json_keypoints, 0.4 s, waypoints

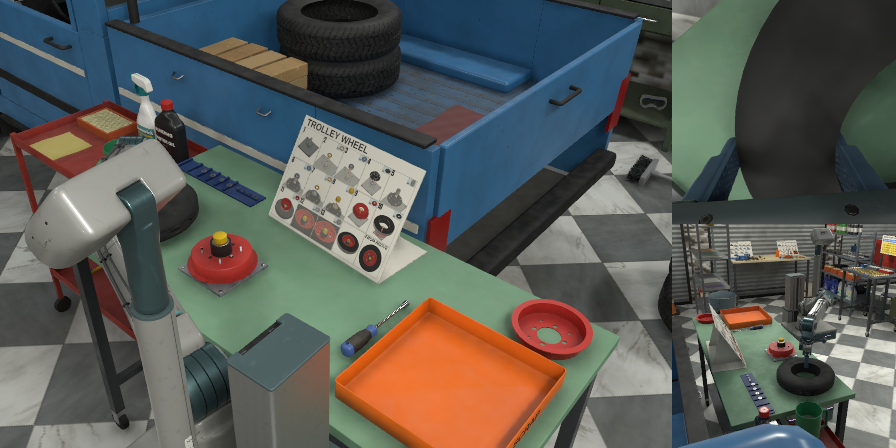R 635 -330 933, -1 1 -100, 84 -54 -1, 72. Base. Camera -630 501 1939, 50 -65 -57, -79 -62 1
{"arm": {"points": [636.7, -330.8, 1052.5, 596.8, -305.0, 933.1, 673.8, -354.8, 931.9]}, "base": [0.0, 0.0, 0.000]}

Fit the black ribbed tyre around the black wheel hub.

{"arm": {"points": [621.8, -327.4, 1119.2, 588.3, -303.9, 999.3, 655.3, -350.4, 999.2]}}
